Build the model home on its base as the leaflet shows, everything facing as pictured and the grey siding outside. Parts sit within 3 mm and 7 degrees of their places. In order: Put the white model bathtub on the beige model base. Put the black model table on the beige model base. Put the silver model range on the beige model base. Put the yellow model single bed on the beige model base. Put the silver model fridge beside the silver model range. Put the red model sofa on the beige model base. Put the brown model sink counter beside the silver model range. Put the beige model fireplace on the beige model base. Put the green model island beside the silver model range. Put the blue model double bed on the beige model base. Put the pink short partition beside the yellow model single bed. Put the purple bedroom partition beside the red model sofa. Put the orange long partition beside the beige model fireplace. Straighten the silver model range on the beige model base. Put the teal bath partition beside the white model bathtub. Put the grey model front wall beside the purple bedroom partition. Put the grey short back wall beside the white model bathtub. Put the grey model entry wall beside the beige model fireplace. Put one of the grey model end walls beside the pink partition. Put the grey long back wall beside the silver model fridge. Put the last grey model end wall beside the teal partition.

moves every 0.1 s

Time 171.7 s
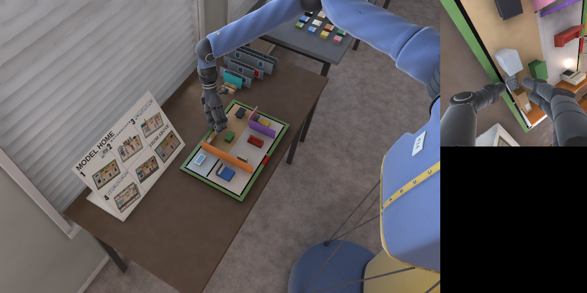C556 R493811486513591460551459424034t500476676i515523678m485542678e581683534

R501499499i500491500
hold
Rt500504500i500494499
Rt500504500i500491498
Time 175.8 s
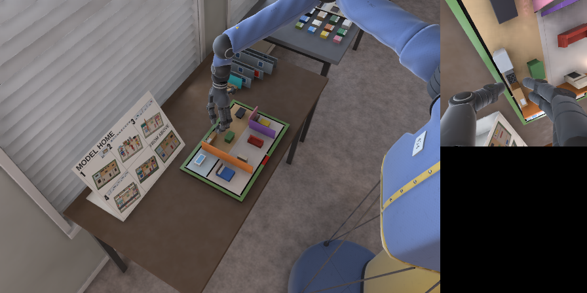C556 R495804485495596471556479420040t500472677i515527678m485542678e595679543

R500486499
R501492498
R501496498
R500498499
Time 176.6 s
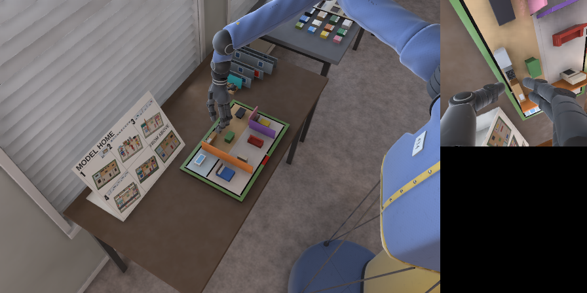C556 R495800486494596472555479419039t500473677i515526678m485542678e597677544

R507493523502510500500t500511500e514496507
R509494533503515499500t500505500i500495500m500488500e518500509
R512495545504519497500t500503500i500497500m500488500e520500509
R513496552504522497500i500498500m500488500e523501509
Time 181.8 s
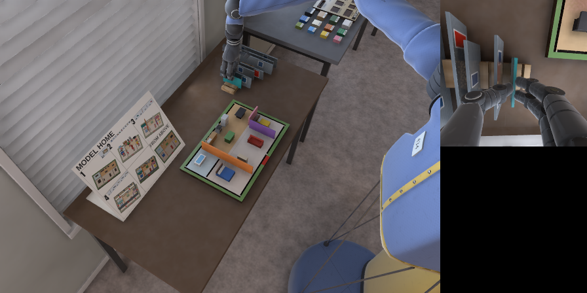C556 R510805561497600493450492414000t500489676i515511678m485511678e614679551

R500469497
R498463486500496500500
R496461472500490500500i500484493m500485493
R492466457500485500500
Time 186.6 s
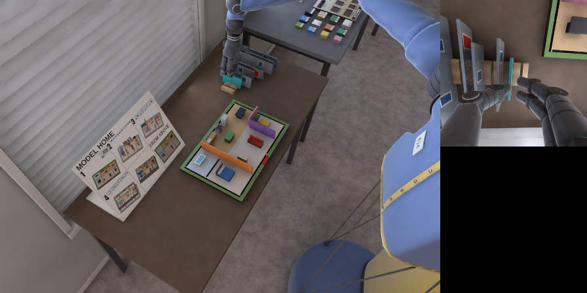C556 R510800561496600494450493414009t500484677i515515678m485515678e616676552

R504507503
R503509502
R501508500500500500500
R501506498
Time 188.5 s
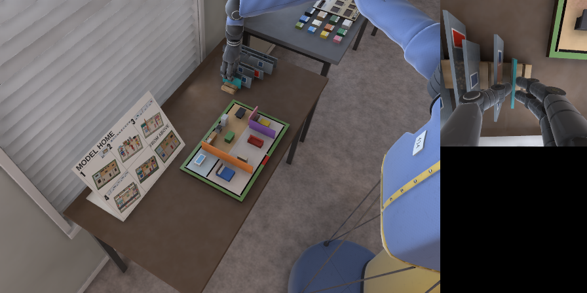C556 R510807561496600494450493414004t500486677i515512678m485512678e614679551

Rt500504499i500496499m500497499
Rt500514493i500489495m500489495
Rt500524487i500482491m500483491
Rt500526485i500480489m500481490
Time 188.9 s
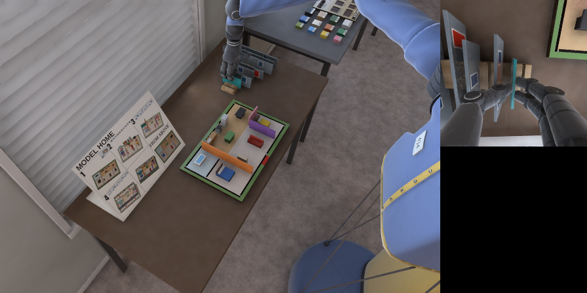C556 R510807561496600494450493414000t500488676i515510678m485510677e614679551

R501497499t500526486i500480490m500480491
R501492498
R501485498
R501476498
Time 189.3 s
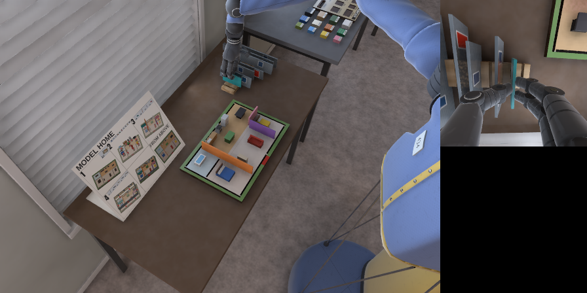C556 R510803561496600494450493414000t500488676i515510677m485510677e615678551

R500467495500499500500
R497462482500494500500e498483500
R494461467500488499500
R491468453500483499500
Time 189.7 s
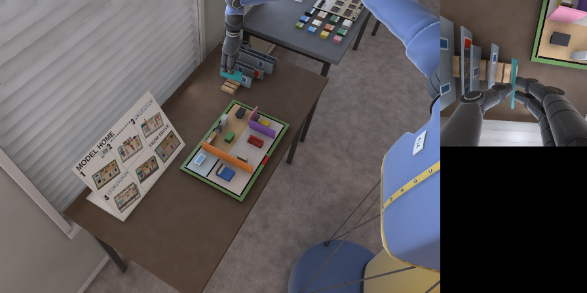C556 R508787551497600494461493408000t500488676i515510677m485510677e616671552

R489476443499480499500
R489484439499479499500
R489489438499478500500e477491491
R489494438499478500500e471482488
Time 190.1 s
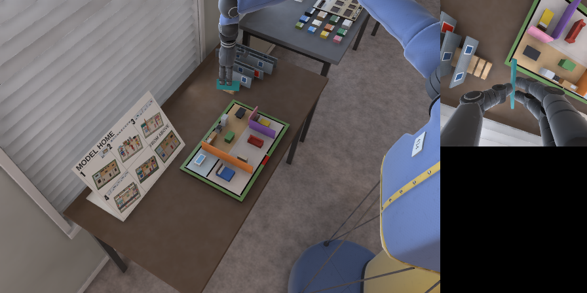C556 R504782525499600493493493401000t500488676i515510677m485510677e610666550

R489495438500478499500e467484486
R489496437500478499500e466491485
R490500437499478499500e469499486
R489499438499478500500e468499484
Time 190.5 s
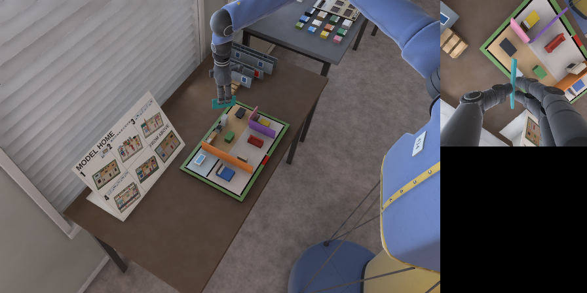C556 R500781497502600493527493404000t500488676i515510677m485510677e596661543

R489498438499478500500e465498481
R489498438499478500500e463498478
R489498438499478500500e463497476
R490499437500478500500
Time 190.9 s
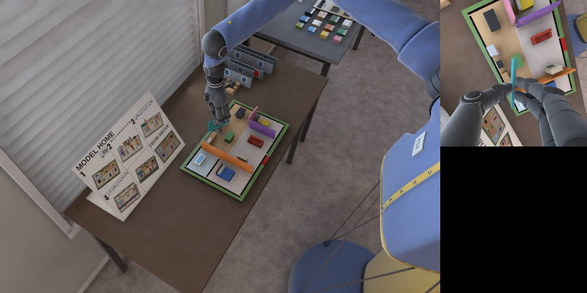C556 R495781470504600494557493418000t500488676i515510677m485510677e579659532

R490498438500478500500
R489499438499478500500
R489502440499479500500e463500468
R491513447499482500500e466505469
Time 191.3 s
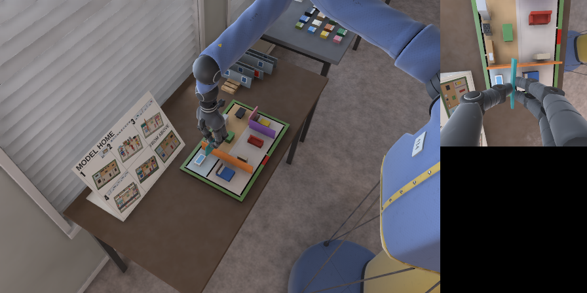C556 R491782443506600496581492442000t500488676i515510677m485510677e562658518

R493524459500486500500
R497533477500492501500
R500534493
R502527501
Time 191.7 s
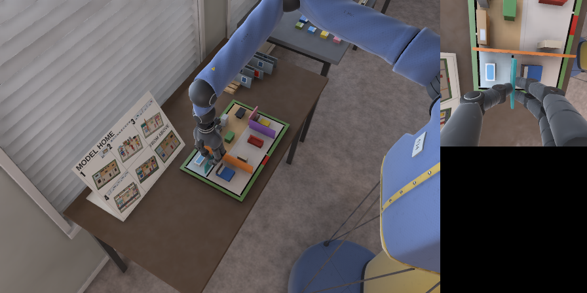C556 R490797435507600496586492450000t500488676i515510677m485510677e554666509

R502517500
R501508499
R501502498
hold
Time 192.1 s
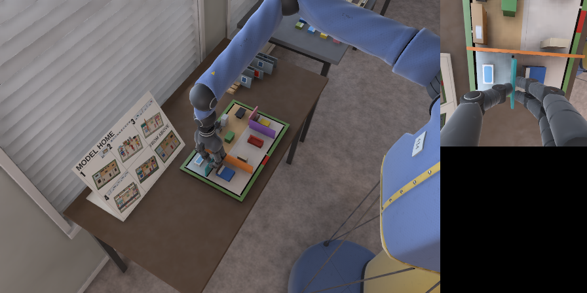C556 R490801435506600496586493450000t500488676i515510677m485510677e553670509

hold
hold
hold
hold
R501499500
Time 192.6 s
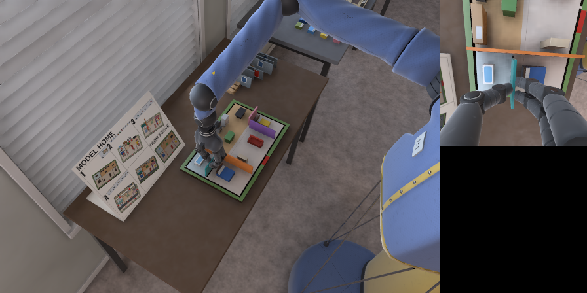C556 R490801435506600496586493450000t500488676i515510677m485510677e554670509

hold
hold
hold
R501499500499500500500
R502501502497500500500
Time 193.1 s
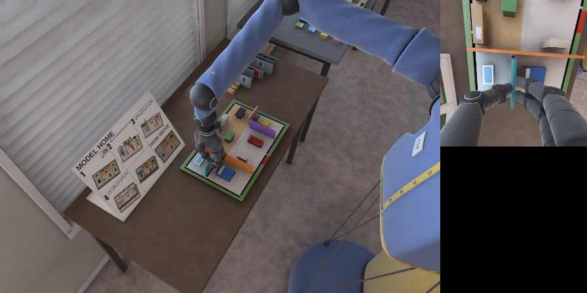C556 R490801436506600495586492450000t500488676i515510677m485510677e554670510

R503502503496500501500
R503502503497501501500
R502502501
R501502499499500501500
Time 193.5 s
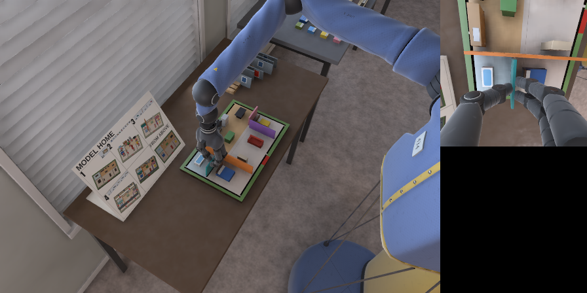C556 R491802437505599491586491450000t500488676i515510677m485510677e557672513

R501503499e501502503
R502503500499500501500
R502501501
R502500501
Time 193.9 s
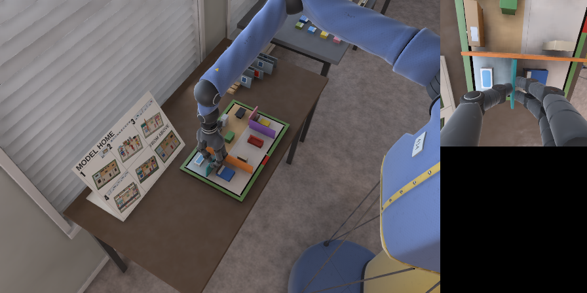C556 R491804438504599490586491450000t500488676i515510677m485510677e558672515

R502499501
R502500500501500499500
R501501499503500498500
R500502497504500498500
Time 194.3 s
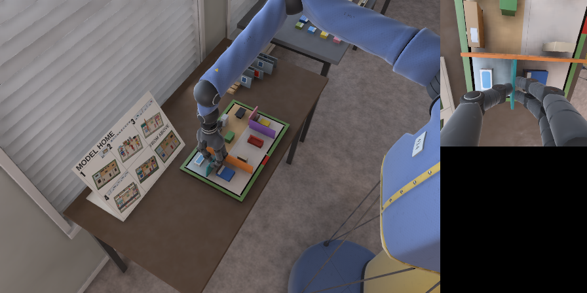C556 R491805438505599491586491450000t500488676i515510678m485510677e557672514

R499502497504500498500
R499503498503500498500
R500502498
R501501498502500499500
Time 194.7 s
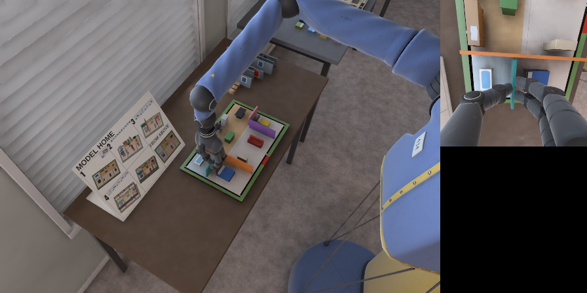C556 R491806437508600494586491450000t500488676i515510677m485510677e554672510

R501501499
hold
hold
R501499499t500525487m500479490
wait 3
R501498499
hold
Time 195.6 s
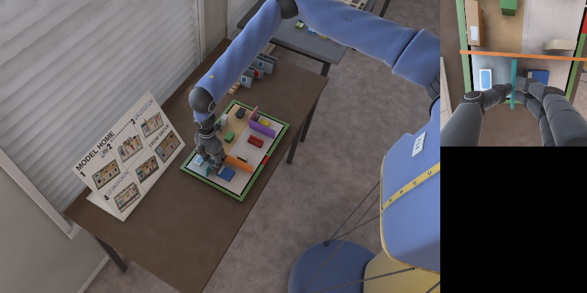C556 R491806437508600496586491450000t500488676i515510678m485510677e553672509

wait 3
Rt500514493i500489495m500488495
Rt500501500i500499500m500499500
Rt500499500i500501500m500501500
Rt500498500i500503500m500503500
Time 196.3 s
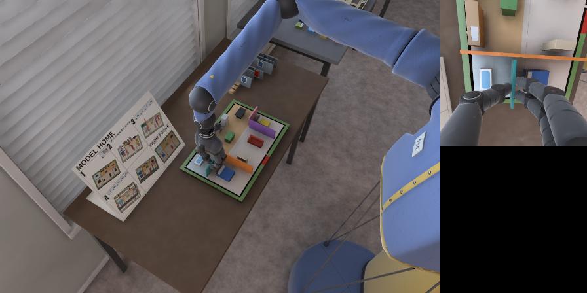C556 R491806437508600496586491450004t500486676i515512678m485512678e553672509

Rt500497499i500503499m500503499
Ri500503500m500503500
Rt500498500
Ri500503500m500503500
Rt500498501m500502500
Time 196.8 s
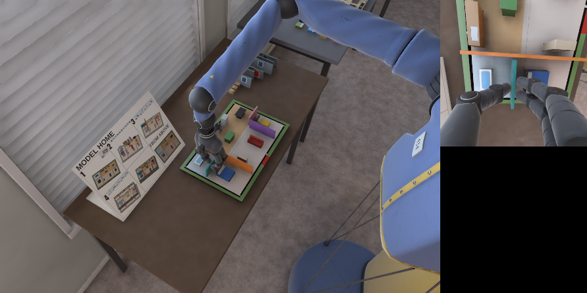C556 R491806437508600496586491450010t500483676i515515678m485516678e553672509

Ri500502500m500502500
R501496499
R501492499
R501485500
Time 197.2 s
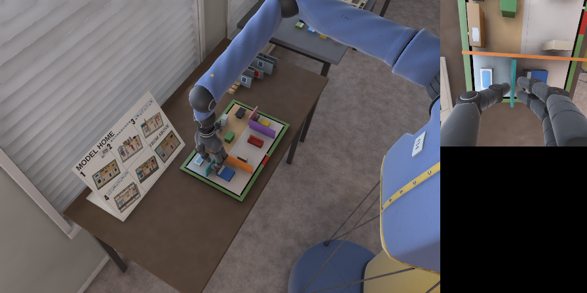C556 R491804437508600496586491450013t500482676i515517678m485517678e553671509

R501476501500501500500
R504475512500505500500
R509485531500512500500
R514495547500517500500e532499532
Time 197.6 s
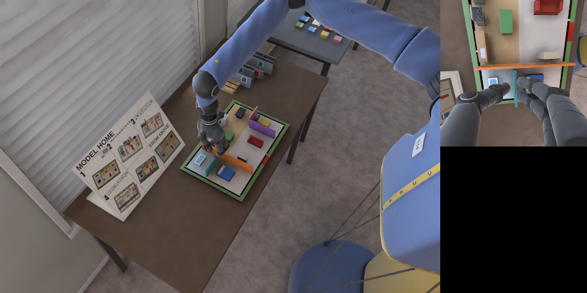C556 R493796447507600495579491439013t500482676i515517678m485517678e560667516

R516499555500519500500
R516499557500521500500
R517499556501521500500
R516498556501521500500e539502528
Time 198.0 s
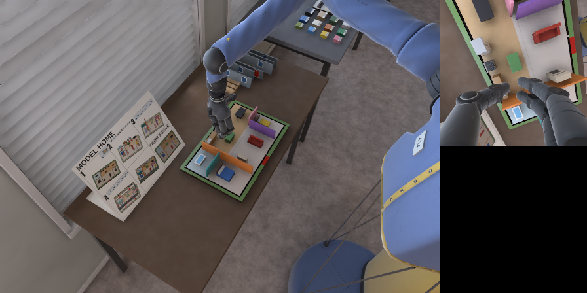C556 R499796473505600493556491418013t500482676i515517678m485517678e577668531

R516498556501521500500e538500525
R516498557501520500500
R516497557501520500500
R516498556501521500500
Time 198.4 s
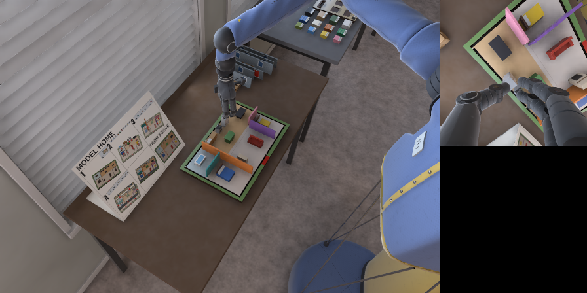C556 R506796499503600492527492404013t500482676i515517678m485517678e594669543

R516499556501521500500e534503517
R517499557501521500500e533503515
R516498556501521500500e530503513
R516499556501520500500e527505510
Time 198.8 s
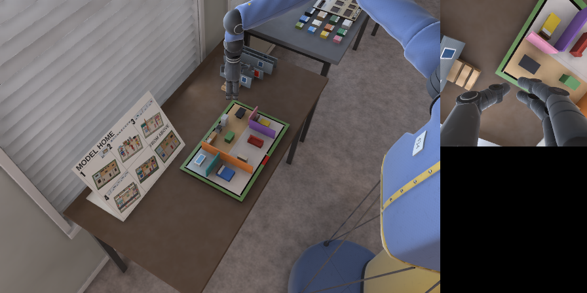C556 R512796525500600492495492400013t500482676i515517678m485517678e610670550

R516499556501520500500e525504510
R517500556501521500500e523505509
R516499555501520501500e521504507
R514501549501518500500
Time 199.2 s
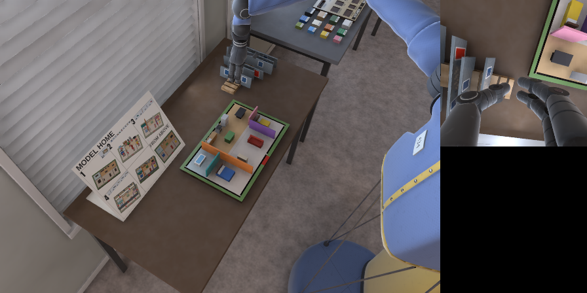C556 R518797550497600492465492407013t500482676i515517678m485517678e621671554

R512501541501515500500
R509503530502512500500
R506504519502508500500
R503504509501504500500
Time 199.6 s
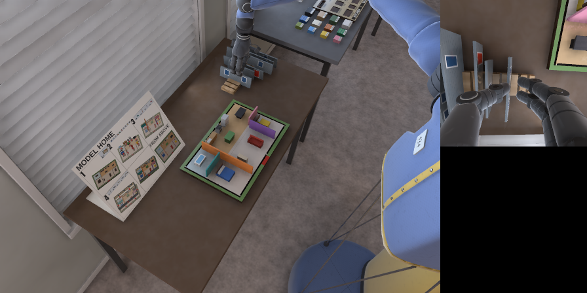C556 R521799563497600494450493414013t500482676i515517678m485517678e625673555

hold
hold
hold
hold
R501499499
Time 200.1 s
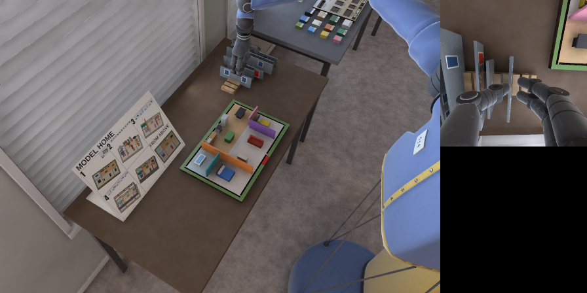C556 R521800563497600494450493414013t500482676i515517678m485517678e625673555

hold
hold
hold
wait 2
R500497498
